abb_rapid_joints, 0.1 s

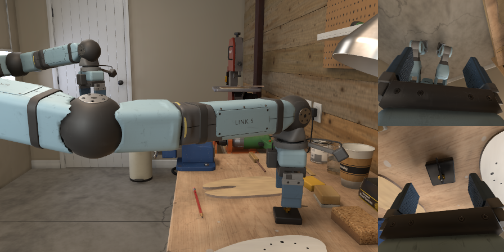R joints 71 58 -64 43 76 -90 36, 651 -773 64, 0 0 -100, -80 -60 0, 93. L joints 94 11 -85 85 94 -96 75, 588 -34 217, 0 0 -100, 0 -100 0, 94. Torso joints 277. Camera 32 -1099 341, 69 70 -19, 72 -70 -1
T_ROB_R: MoveAbsJ [71.1,58.3,-63.6,42.8,76.2,-89.6,35.5], vmax, fine, tool0;
T_ROB_R: g_MoveTo 93.3;
T_ROB_L: MoveAbsJ [94.3,10.7,-85.0,85.1,93.7,-96.2,74.8], vmax, fine, tool0;
T_ROB_L: g_MoveTo 94.0;
Set_torso [276.8];

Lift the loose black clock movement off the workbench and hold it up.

T_ROB_R: MoveAbsJ [68.9,57.6,-63.2,41.6,76.3,-87.3,34.5], vmax, fine, tool0;
T_ROB_R: g_MoveTo 76.5;
T_ROB_L: MoveAbsJ [94.3,10.8,-84.9,85.2,93.7,-96.2,74.9], vmax, fine, tool0;
